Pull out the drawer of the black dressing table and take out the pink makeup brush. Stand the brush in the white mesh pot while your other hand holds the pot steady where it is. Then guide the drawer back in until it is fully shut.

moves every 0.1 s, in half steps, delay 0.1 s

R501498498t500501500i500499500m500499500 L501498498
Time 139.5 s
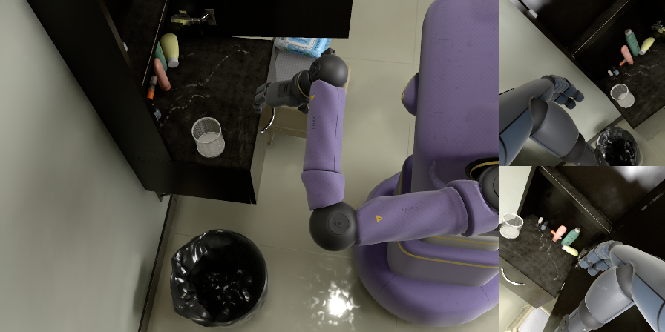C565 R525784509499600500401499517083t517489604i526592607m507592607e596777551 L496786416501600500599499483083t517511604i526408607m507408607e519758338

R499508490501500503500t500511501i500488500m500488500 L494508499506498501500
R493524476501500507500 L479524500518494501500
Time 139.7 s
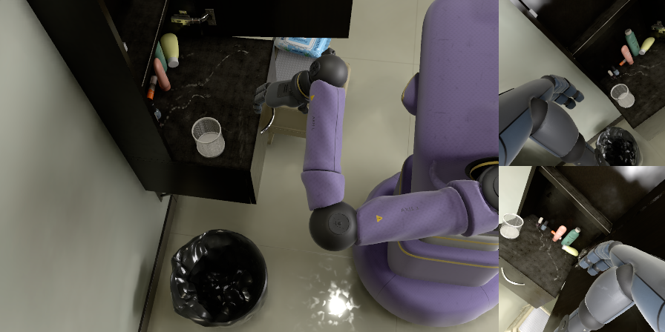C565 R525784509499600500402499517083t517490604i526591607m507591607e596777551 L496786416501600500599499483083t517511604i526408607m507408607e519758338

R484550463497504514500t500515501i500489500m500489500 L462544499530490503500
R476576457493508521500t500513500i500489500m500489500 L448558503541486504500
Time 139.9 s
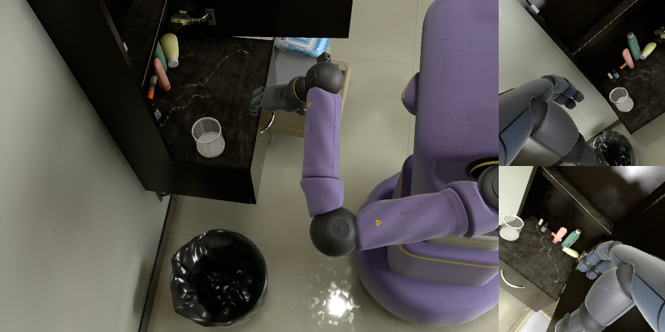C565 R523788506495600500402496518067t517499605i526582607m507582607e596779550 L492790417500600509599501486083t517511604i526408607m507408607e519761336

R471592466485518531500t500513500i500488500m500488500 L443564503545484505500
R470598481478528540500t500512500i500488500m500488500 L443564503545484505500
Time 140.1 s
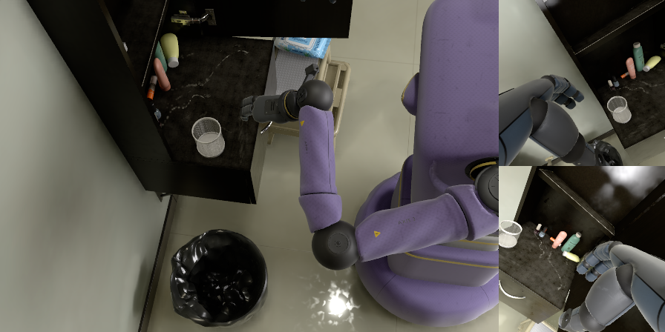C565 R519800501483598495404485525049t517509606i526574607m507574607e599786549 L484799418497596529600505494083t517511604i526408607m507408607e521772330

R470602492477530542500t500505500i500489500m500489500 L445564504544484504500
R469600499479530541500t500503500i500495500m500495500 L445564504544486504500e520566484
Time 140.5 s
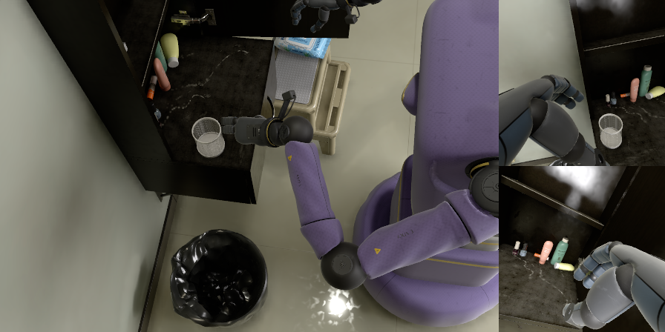C565 R511820499456589487418466546034t517515606i526564607m507564607e606798546 L473811420491583554600507506083t517511604i526408607m507408607e524784326

R468606475518516526500i500496499m500497499e492596432 L442568506545484505500
R467606465533506518500i500499500m500499500e482584426 L442572506548484504500
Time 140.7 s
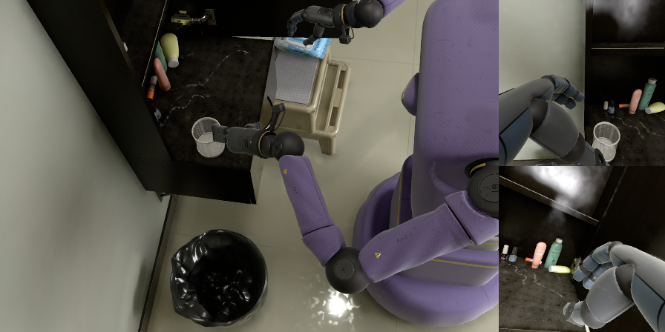C565 R507832498445583492426456551031t517516606i526563607m507563607e607809540 L467818421486573567599507514083t517511604i526408607m507408607e527791326

R468602459542496514500e478568428 L443570507548484504500
R471600454543482517500i500501500m500501500e481550439 L443568507545484505500
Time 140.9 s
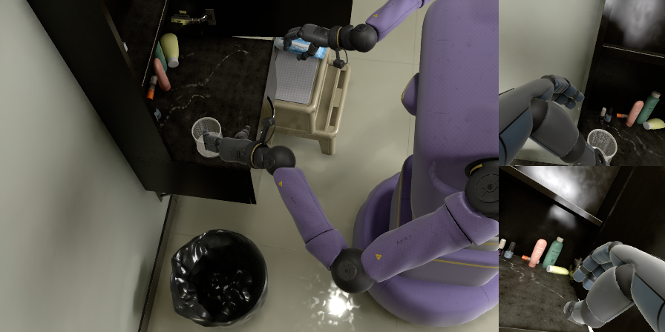C565 R502847493439579507430443542029t517517606i526562607m507562607e604821528 L458828422479556580597504522083t517511604i526408607m507408607e532805330

R471596454537468520500e484534455 L449562509541484504500
R472590455529456523500e482522467 L464548507532488504500
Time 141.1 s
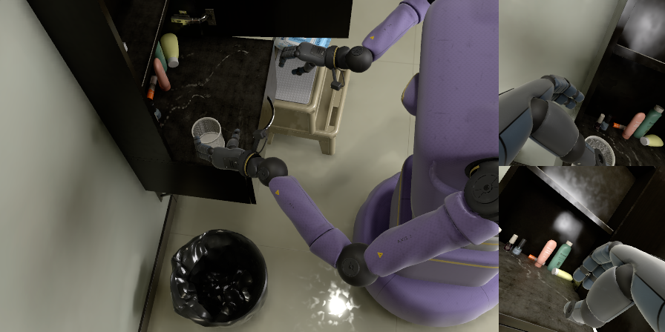C565 R500855489434575511431435530030t517517606i526562607m507562607e604824525 L453834423475546585596503527083t517511604i526408607m507408607e534809333

R477578460521454521500e473508478 L479530504521492503500
R486554472513462514500e470500488 L492510502
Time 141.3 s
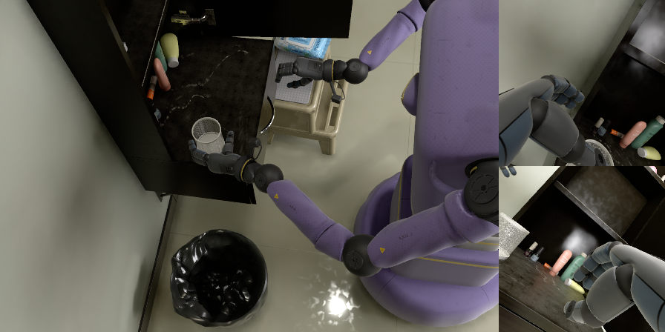C565 R496867483426567504433426508030t517517606i526563606m507563606e600827521 L449839424471535589595500531083t517511604i526408607m507408607e539817342

R492532482507474508500
R498512492503488504500
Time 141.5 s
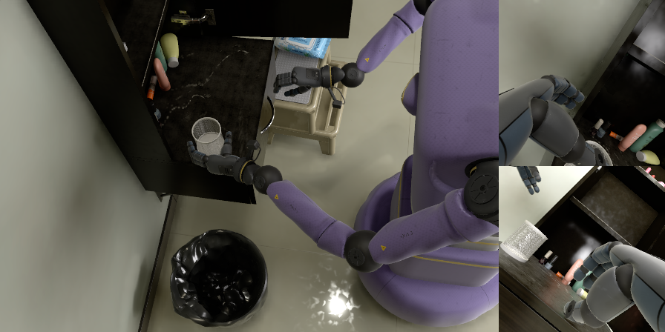C565 R495870481424565499435424500030t517517606i526563606m507563606e599827520 L449839424470534589595500531083t517511604i526408607m507408607e539817343

hold
hold
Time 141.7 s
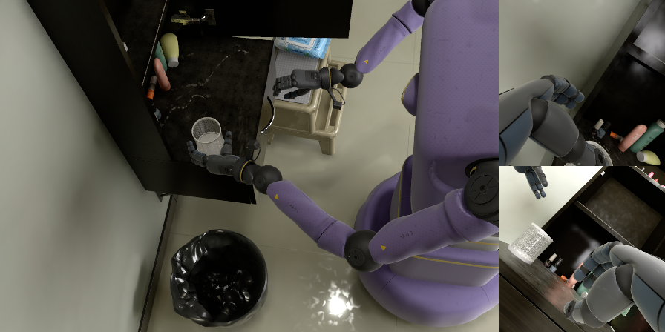C565 R494872480423564497436423498030t517517606i526563606m507563606e598827520 L449839424470534589595500532083t517511604i526408607m507408607e539818343

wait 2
R502496501
R502494501 L504494497
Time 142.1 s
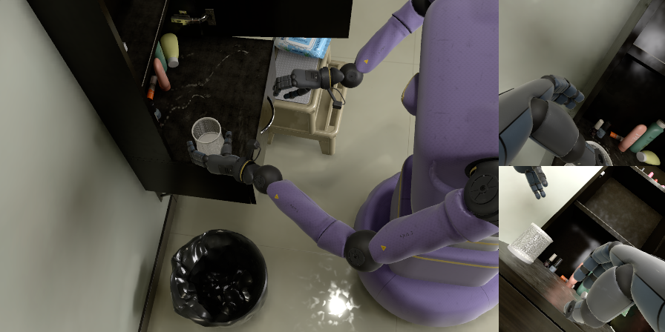C565 R494871481423564497436423498030t517517606i526563606m507563606e598826520 L449839424470534589595500532083t517511604i526408607m507408607e539818343

L504492497
hold
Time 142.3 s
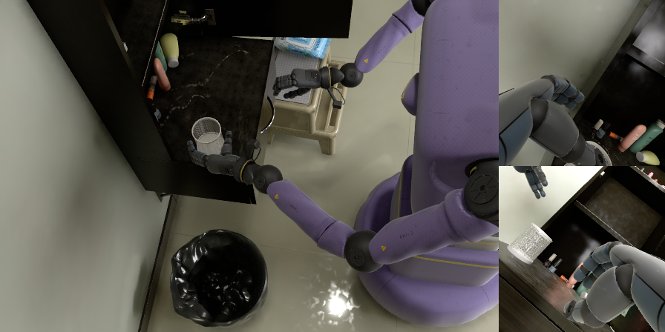C565 R494871481423564497436423498030t517517606i526563606m507563606e598826520 L449839424470534589595500532083t517511604i526408607m507408607e539818343

hold
hold
R503500499 L501500498
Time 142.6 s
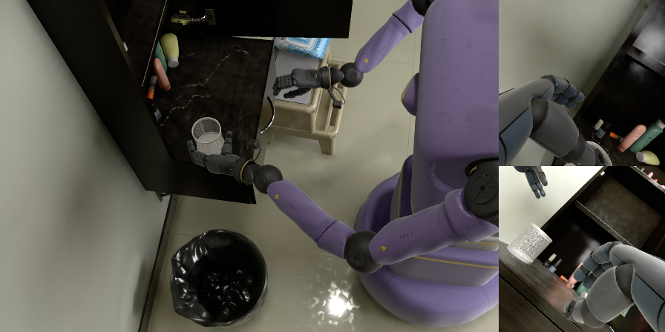C565 R494871481423564497436423498030t517517606i526563606m507563606e598826520 L449839424470534589595500532083t517511604i526408607m507408607e539817343

R503510499e509522491 L501512498e508526514
R503526499e516544488 L503528499501500498500e514554519
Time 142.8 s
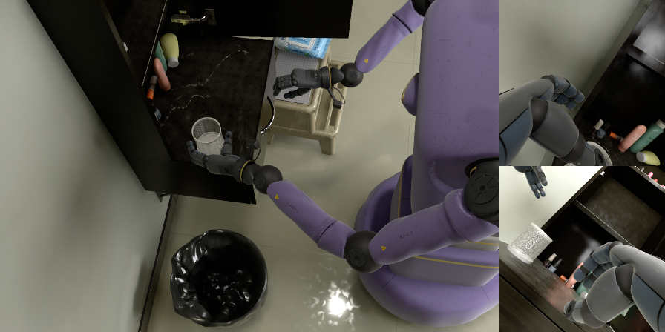C565 R494871481423564497436423498030t517517606i526563606m507563606e598826520 L449839424470534589595501532083t517511604i526408607m507408607e539818343

R503542499e514558487 L503544502e516570520
R500548500500500500500e510560487 L500550500e515570522
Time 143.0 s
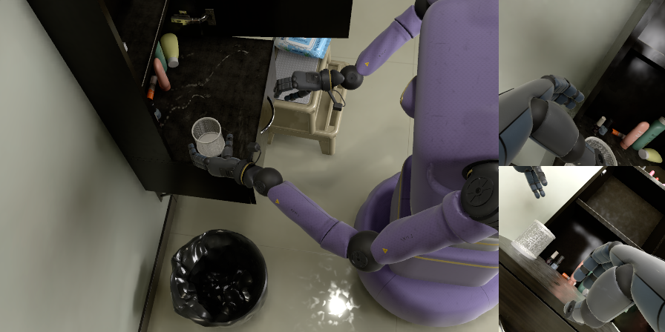C565 R495876481424564497436423497030t517517606i526563606m507563606e600831519 L449844424470534589595499532083t517511604i526408607m507408607e541823345

R501550498e507558488 L503552499500500500500e513568521
R501542498500500500500e504552493 L503542499e508562514
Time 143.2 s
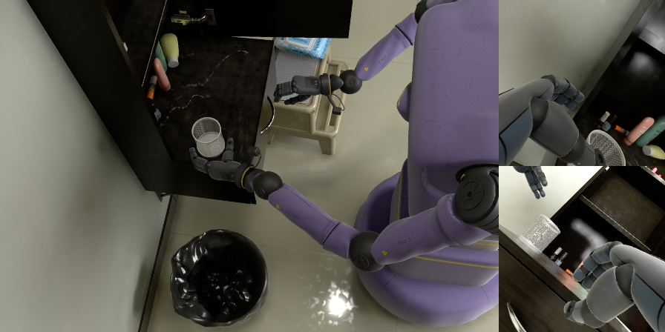C565 R494883481424565497435424498030t517517606i526563606m507563606e601841517 L449851424471534589595499532083t517511604i526408607m507408607e544835348

R501538498e503550495 L503538499500500500500e507558513
R502536501e504546497 L501538498e505556512
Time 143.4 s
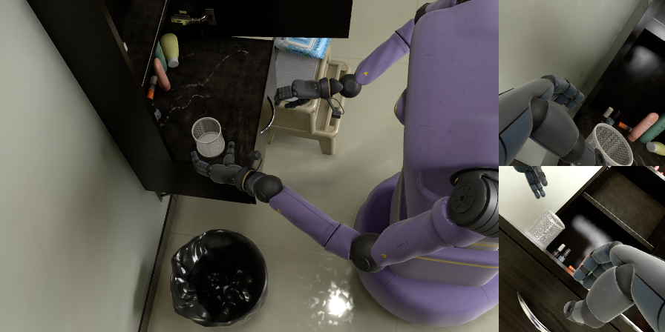C565 R494888481424565497435424497030t517517606i526563606m507563606e602846516 L449856424471534589595499532083t517511604i526408607m507408607e545842349

R503536499e504546497 L503536499e506556515
R500534500e501546498 L503534499e506556515
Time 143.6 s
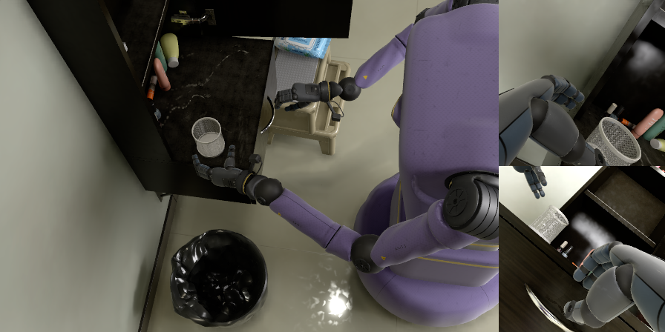C565 R495892481424565497435424498030t517517606i526563606m507563606e603851516 L449860424471535589595499532083t517511604i526408607m507408607e545848350

R500536500e502548497 L503534499e508558518
R503532499e505548498 L503530499e509558521
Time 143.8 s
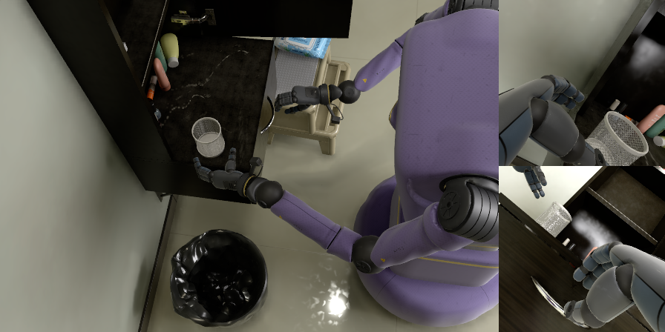C565 R494896481424565497435424497030t517517606i526563606m507563606e603854516 L449864424470535589595499532083t517511604i526408607m507408607e546851351

R503518499e507544499 L503518499e509554521
Re505524498 Le507530520
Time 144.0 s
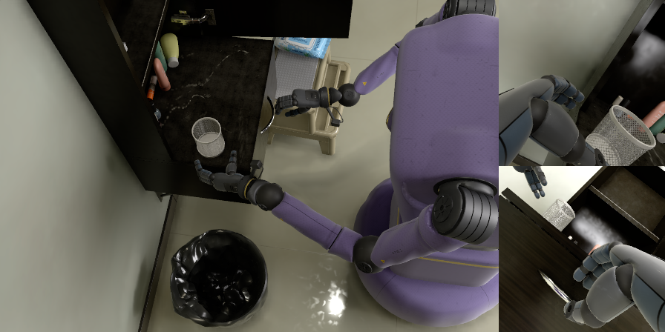C565 R495899481424565497435424498030t517517606i526563606m507563606e604859516 L449867424470535589595499532083t517511604i526408607m507408607e547858353

L503496499
L503494499501500503500
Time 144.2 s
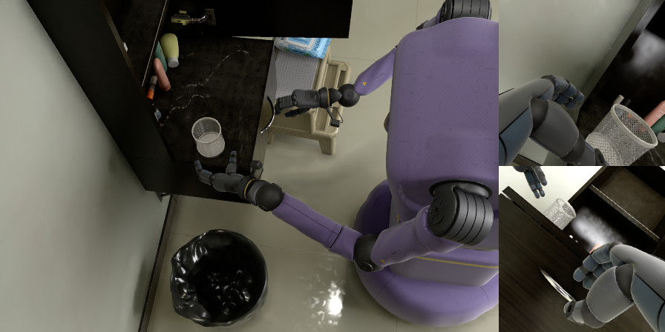C565 R494899481424565497436424497030t517517606i526563606m507563606e605862516 L449867424470534589595500532083t517511604i526408607m507408607e548862355

hold
hold
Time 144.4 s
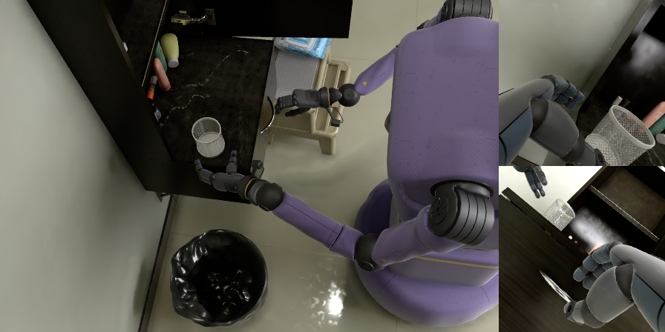C565 R495899481424564497436424497030t517517606i526563606m507563606e605862516 L449867424470534589595500532083t517511604i526408607m507408607e549862355

R488508498
R476518498
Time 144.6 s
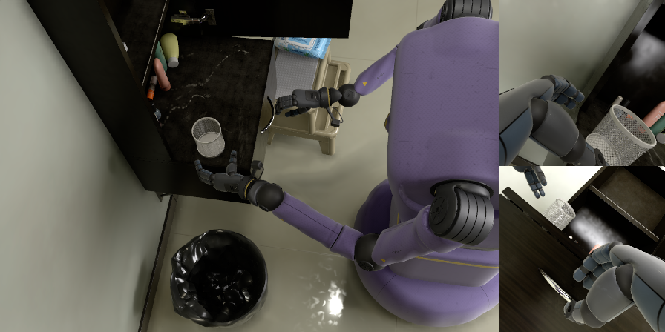C565 R494899481424564497436424497030t517517606i526563606m507563606e605862516 L449867424470534589595500532083t517511604i526408607m507408607e549862355

R471522498
R471522498
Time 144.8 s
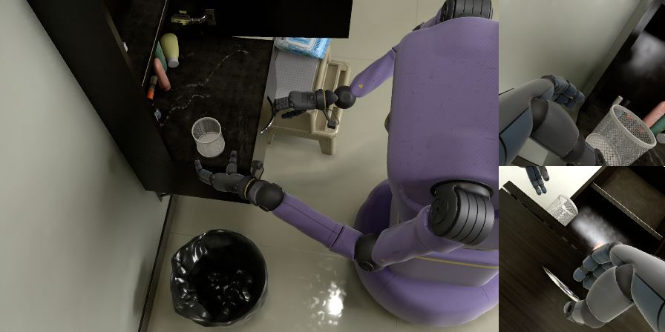C565 R490903481424564497436424498030t517517606i526563606m507563606e600863514 L449867424470534589595500532083t517511604i526408607m507408607e549862355

R473520499502500501500
R479516497
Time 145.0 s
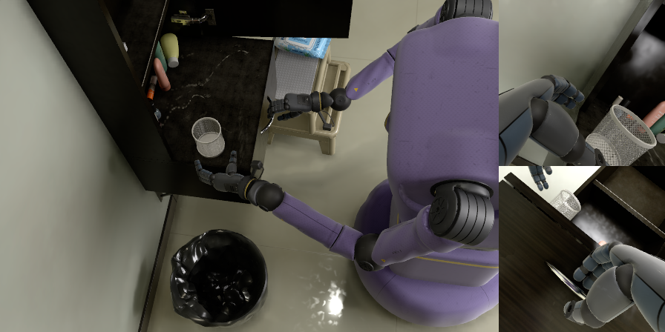C565 R488905480423564497436423497030t517517606i526563606m507563606e598863513 L449867424470534589595500532083t517511604i526408607m507408607e549862355

R489508499
R496500500
